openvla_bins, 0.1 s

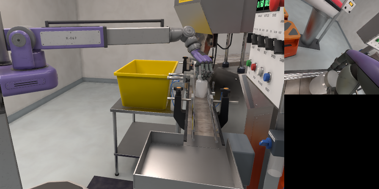R 310 -91 1133, 0 95 31, 64 24 -73, 33, tips 2 19 120, 21 63 122, 5 71 122, -13 64 119, -28 67 108. Camera 373, 0 -95 -31

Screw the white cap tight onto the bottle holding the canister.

128 128 128 128 128 128 50 128 128 128 128 128 128 128 128 128 128 128 128 128 128 128
